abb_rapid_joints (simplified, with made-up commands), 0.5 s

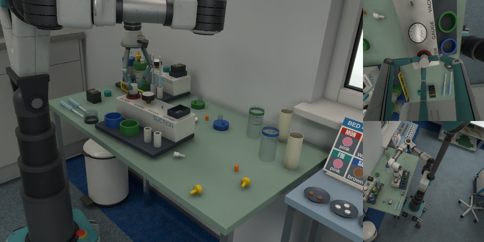R joints 88 30 -92 117 -94 88 117, 359 -16 939, -1 0 -100, -87 50 1, 26, tips 0 -18 199, 18 10 199, -17 10 199. Torso joints 382. Base. Camera -241 -1096 1394, 55 72 -44, 80 -59 3
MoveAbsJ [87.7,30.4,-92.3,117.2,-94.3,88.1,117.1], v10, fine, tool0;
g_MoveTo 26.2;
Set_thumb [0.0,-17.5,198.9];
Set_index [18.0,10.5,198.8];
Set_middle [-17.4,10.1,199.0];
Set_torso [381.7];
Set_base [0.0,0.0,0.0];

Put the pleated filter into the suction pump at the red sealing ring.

MoveAbsJ [86.5,30.3,-93.2,117.0,-96.0,87.3,117.1], v30, fine, tool0;
g_MoveTo 11.4;
Set_thumb [0.0,-9.9,196.8];
Set_index [9.0,4.6,196.0];
Set_middle [-7.9,4.4,195.9];
Set_base [0.1,0.0,0.0];
